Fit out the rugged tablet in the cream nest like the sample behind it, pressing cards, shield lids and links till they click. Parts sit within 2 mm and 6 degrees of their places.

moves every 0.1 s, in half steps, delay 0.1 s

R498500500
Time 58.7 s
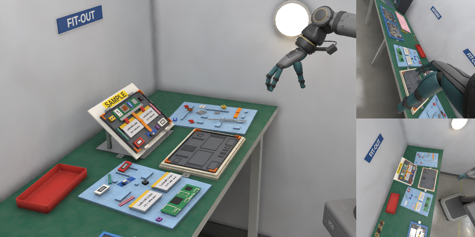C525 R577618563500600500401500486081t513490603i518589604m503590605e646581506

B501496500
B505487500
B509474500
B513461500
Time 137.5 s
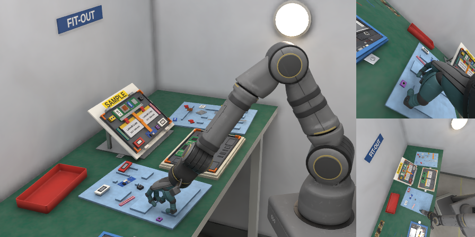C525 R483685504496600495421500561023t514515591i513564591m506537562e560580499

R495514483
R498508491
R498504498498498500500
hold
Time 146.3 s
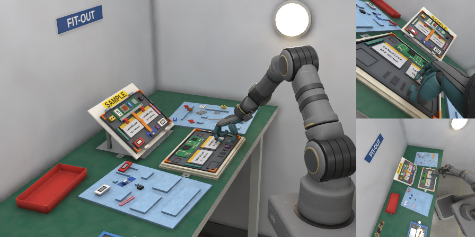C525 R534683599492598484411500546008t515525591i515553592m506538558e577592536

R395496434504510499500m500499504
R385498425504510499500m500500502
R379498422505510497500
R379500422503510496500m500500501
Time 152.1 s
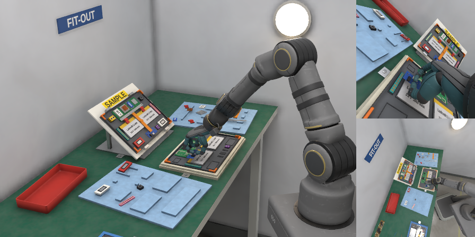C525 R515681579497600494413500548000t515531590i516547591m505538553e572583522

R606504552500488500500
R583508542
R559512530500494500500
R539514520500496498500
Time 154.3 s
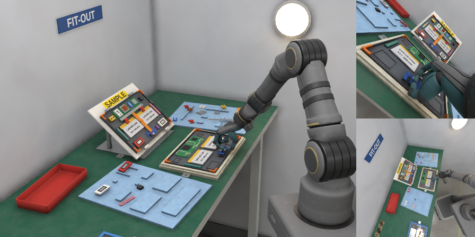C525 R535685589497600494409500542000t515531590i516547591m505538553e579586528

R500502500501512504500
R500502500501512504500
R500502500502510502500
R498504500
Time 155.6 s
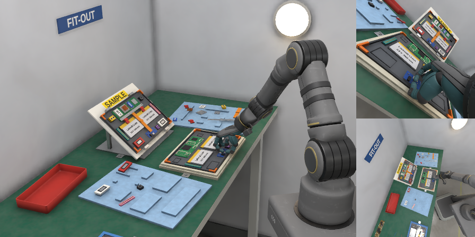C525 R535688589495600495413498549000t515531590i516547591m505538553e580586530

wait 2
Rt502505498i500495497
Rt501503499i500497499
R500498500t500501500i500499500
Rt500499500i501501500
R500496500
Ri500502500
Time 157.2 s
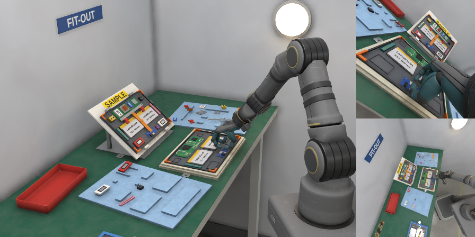C525 R530682587495600495413498549002t514529590i515550591m505537562e578583525

R386498438
R377500432498502500500
R374500429
R371500431
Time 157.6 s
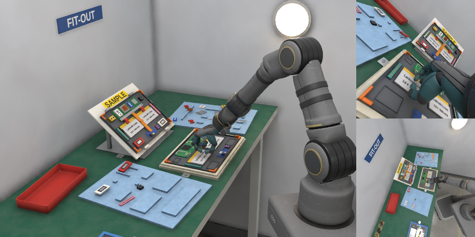C525 R513682578495600495413498549002t514529590i515550592m505537562e573583522

R371498431
R371498431500500498500
R372498429
R372498429
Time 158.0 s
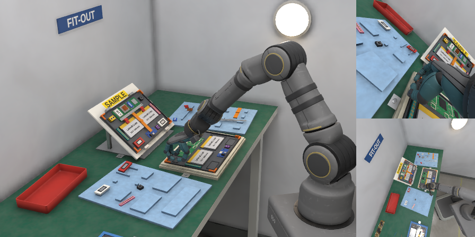C525 R488682564496600494413499549002t514529590i515550592m505537562e557586515

R372498429
R372500429
R372500429
R376500430
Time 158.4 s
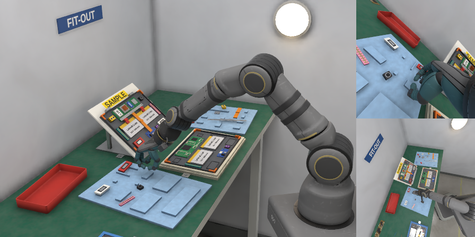C525 R468682553497600494413500549002t514529590i515550592m505537562e546592507

R385498436500502500500
R399500443
R421508455
R441514468
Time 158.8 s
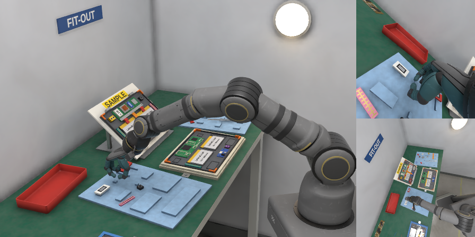C525 R447682542497600494413501550002t514529590i515550592m505537562e533603497

R461518480500500502500
R476516487
R487512493
R493506496
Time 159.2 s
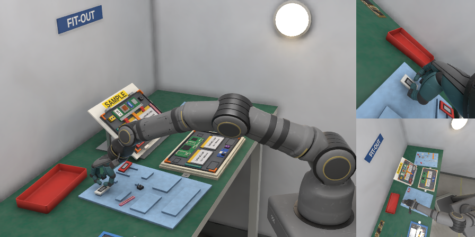C525 R438685537497600494413500550002t514529590i515550592m505537562e529611495

hold
R498502500
R500500500
hold
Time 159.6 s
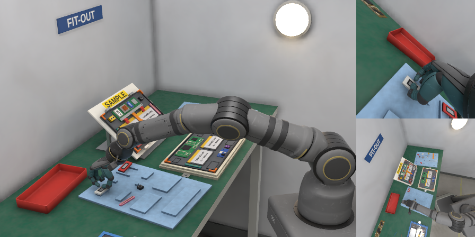C525 R437686536496600494413500550002t514529590i515550592m505537562e528612495

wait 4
R502500502
hold
hold
hold
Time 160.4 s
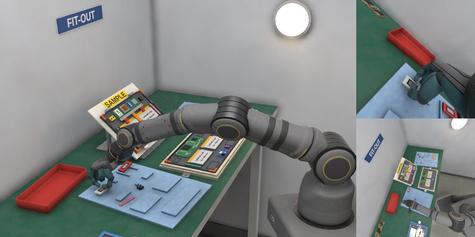C525 R437686537496600494413500550002t514529590i515550592m505537562e528612495

Rt500498500i499502500
Rt500493500i499507500
Rt500490500i499510500
hold
hold
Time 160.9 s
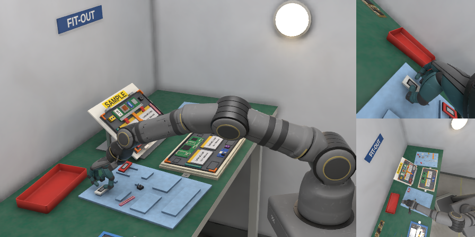C525 R437686537496600494413500550013t514522590i514557592m505537562e529612495

hold
hold
R500502498
R500506498
R500510498
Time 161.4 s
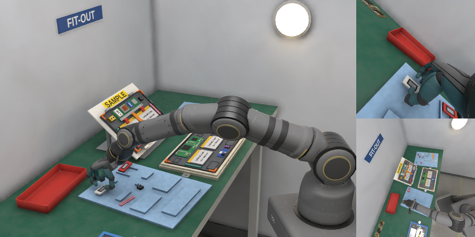C525 R437686536496600494413500550017t514519590i514560592m505537562e528612495

R500512500
R500512500
hold
hold
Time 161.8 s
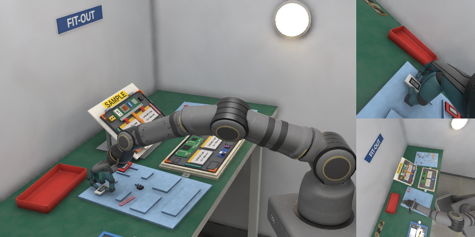C525 R437688536496600494413500550017t514519590i514560592m505537562e528613495

hold
Rt500502500i500498500
Rt500505500i500495500
hold
Ri500495500
Rt500501500i501495500
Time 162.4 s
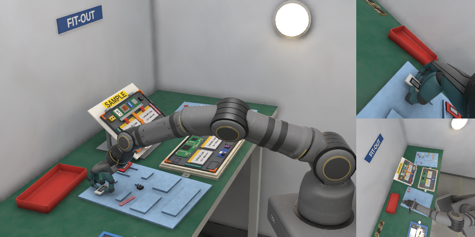C525 R437689536496600494413500550011t514522590i514556592m505537562e528613495

Rt500499500i501498499
R500498500t500501499i501497498m500500498
R500492500t500502499m500500497
R502482502t500505499i500496499
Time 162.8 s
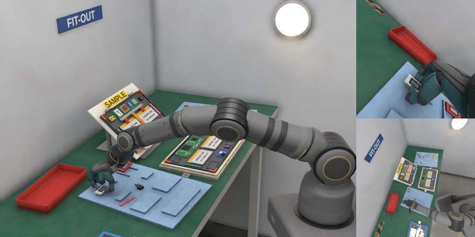C525 R437688536496600494413500550011t514522590i515554591m506537561e528613495

R513470509m500500497
R527464520t500505498i500494498
R553468539t501506498i501494498m500500497
R580476559500498500500
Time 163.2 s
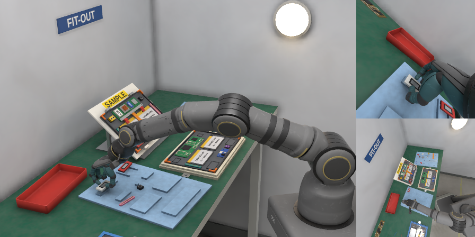C525 R439684538496600494413500550011t514522591i514554592m506537558e530610495

R603486574e552430545
R616494583500496500500m500500498e560434557
R621498586
R623500586498496498500
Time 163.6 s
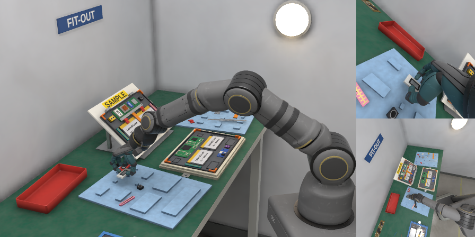C525 R456681550496600494413499549011t515522591i515554592m506537556e538598503

R621500586t500506497m500500498
R621500586500496498500
R621500588
R621500588500496500500
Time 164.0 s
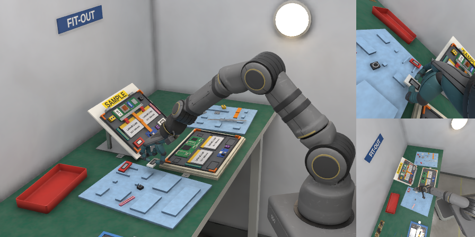C525 R478681565497600494412500547011t515523591i515554592m506537553e551590515

R621500588
R621500586
R621500586500496500500
R621498586
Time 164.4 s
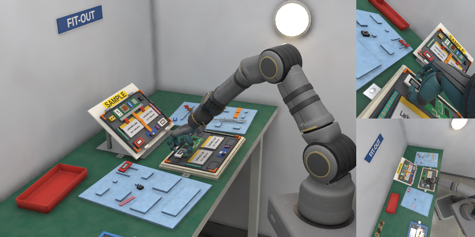C525 R499681581496600494411500546010t515523591i515554592m506537553e563588524

R621498588500496498500
R619500586
R612500580500498498500
R602502572
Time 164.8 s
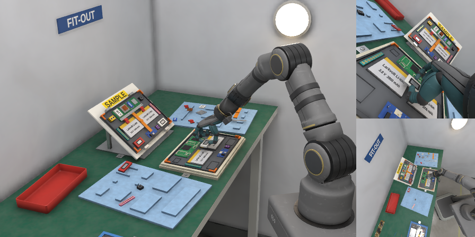C525 R524681598497600494410500544010t515523591i515554592m506537553e572591532

R584508560500498500500
R564520546
R543524531
R527522520
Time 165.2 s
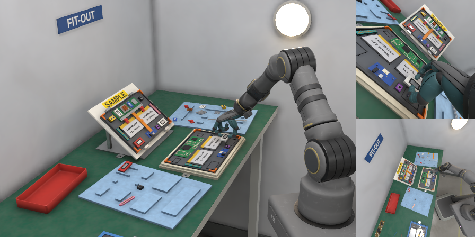C525 R538682608497600493410500543010t515523591i515554592m506537553e576594537

R514514511
R507508506
R504504501
Re494504501
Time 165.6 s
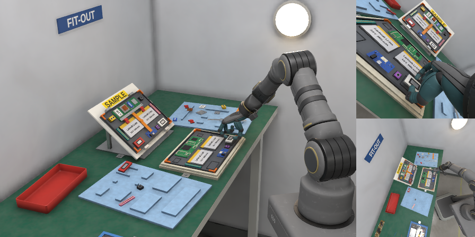C525 R542686611497600493410500543010t515523591i515554592m506537553e577597540

hold
R498500500
hold
hold
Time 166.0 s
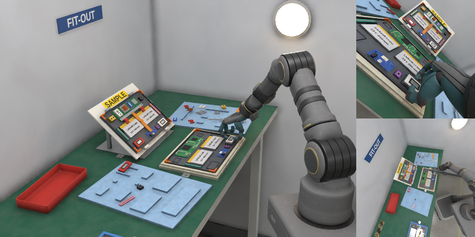C525 R542686611497600493410500543010t515523591i515554592m506537553e576597540

hold
hold
hold
R496500497
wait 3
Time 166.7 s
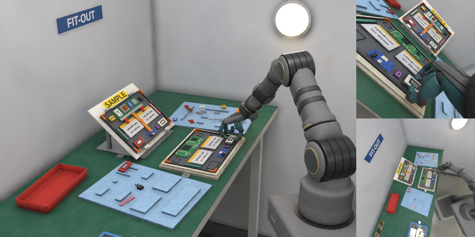C525 R542686611497600494410500543010t515523591i515554592m506537553e576597540

hold
R498498498500496500500
R498500498500494500500
R498504498
R498510498
R498512498
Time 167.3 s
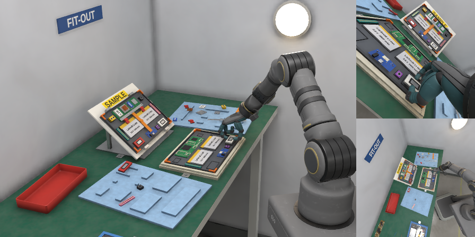C525 R542686610497600493409500540010t515523591i515554592m506537553e576598540

R498512498
hold
hold
R498502500
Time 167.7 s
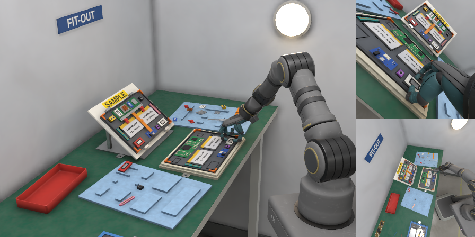C525 R542688610497600494408500540011t515523591i515555592m506537553e576598541

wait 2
R498500500
R500496500
R500494500
hold
R498496500500498500500
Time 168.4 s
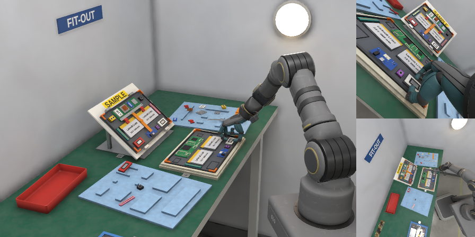C525 R542688610497600493408500540010t515523591i515555592m506537553e576598541

R498502500
R498508500
R498510500
hold
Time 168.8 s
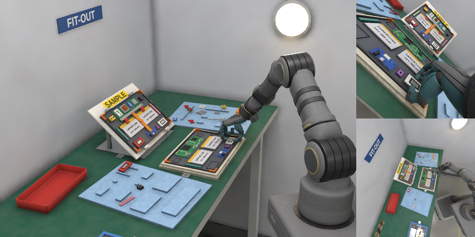C525 R542688610497600493408500539011t515523591i515555592m506537553e576599541

R498504498
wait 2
R498502500t500504498i501495498m500501500
R498500500t500502499i500498499
R498498500t500499500i500501500m500499500
R498496498m500499500
R498488498t500497500i500502500
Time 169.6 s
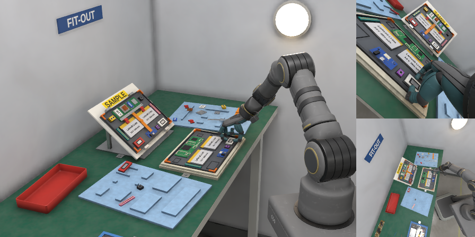C525 R542688610497600493408500539011t515523591i515555592m506538553e576599541

R499480496t499496500i499505500m500500501
R493472484502502498500t499498500i499504500m500500505
R482468468m500499506
R459476439505504497500m500499506
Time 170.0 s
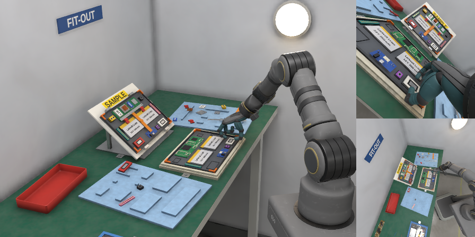C525 R541685609497600494408500540016t514519591i514559592m506536556e576595538

R436488413505504497500m500500505
R412496400507506497500
R394498401509508496500
R377500412509508496500
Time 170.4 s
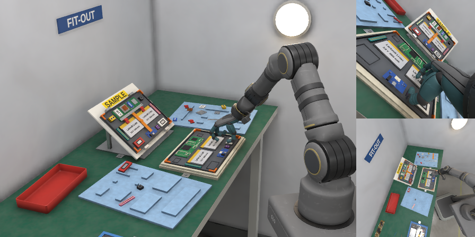C525 R532682597498600497409500542016t514519591i514560592m506536561e574588530

R367500422509508496500
R360500435507506495500
R355498442509506496500
R353500451509506496500
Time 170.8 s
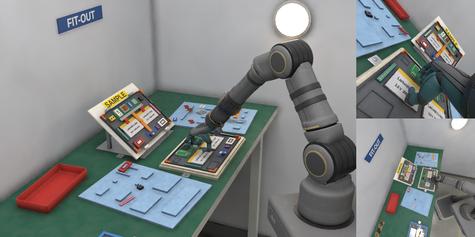C525 R509682582501600502412500547016t514519591i514560592m506536562e566585522

R349500459509508496500
R348500467509508498500
R347498471509508498500
R358498475509508498500
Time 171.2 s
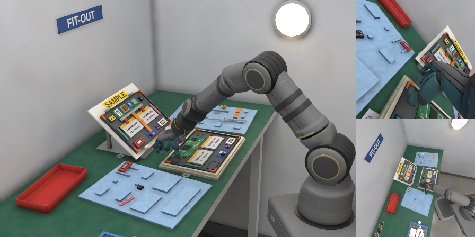C525 R483682575505600507414500551016t514519591i514560592m506536562e548592513

R371500480509506496500
R395508485507504497500
R418516489505504497500
R446520495
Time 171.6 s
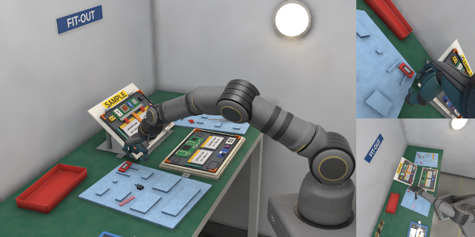C525 R457683572508599512416500554016t514519591i514560592m506536562e531611504

R466520497502502500500
R482514498
R490510500502500500500
hold
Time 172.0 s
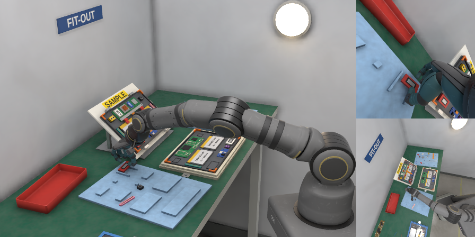C525 R451686571508599513417500555016t514519591i514560592m506536562e528616505

hold
R500500500
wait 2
R500502500
R498506500498500498500
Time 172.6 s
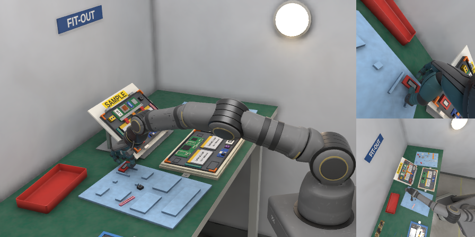C525 R451687571508599514417499555016t514519591i514560592m506536562e528617505

R498510502
R500512502498500498500
R502510502
hold
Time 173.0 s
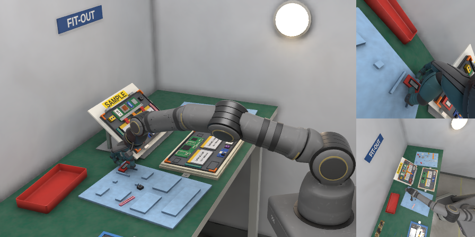C525 R451689571510599513417501555016t514519591i514560592m506536562e528619505

R500504500
hold
hold
hold
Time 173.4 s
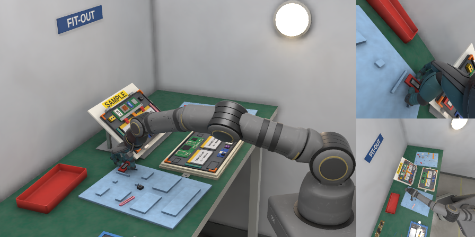C525 R451689571510599513417501555016t514519591i514560592m506536562e528620506

R500498500t501504500i501496500
Rt501505500i501495500
Ri501495500
Rt500502500
Rt499500499i500498499
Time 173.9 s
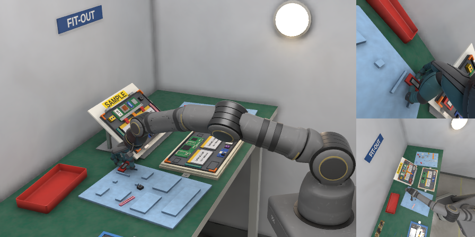C525 R451689571510599513417501555011t515523591i515556592m506536562e528619506

Rt500502498i501496497m500500498
R500496500t500503498i501495497m500500497
R500488500t501505498i501495498
R504478501m500500497
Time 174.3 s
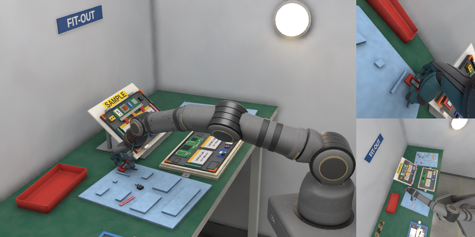C525 R451689571510599513417501555011t514522590i515555591m506536560e528619506

R518468500498498502500m500500497
R541462500e519442488
R575466501495496503500m500500497e537414489
R606474499491494504500e559394502
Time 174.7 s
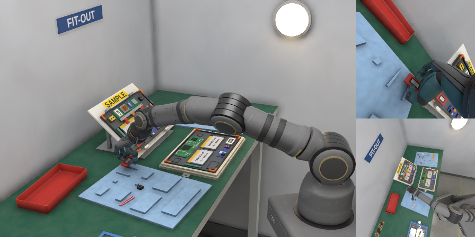C525 R455684571509599512416501554010t515523590i515555591m506536557e529614505

R631486500489492506500e581388523
R641494498489492506500m500501498
R646500497489492506500
R646498495489492506500
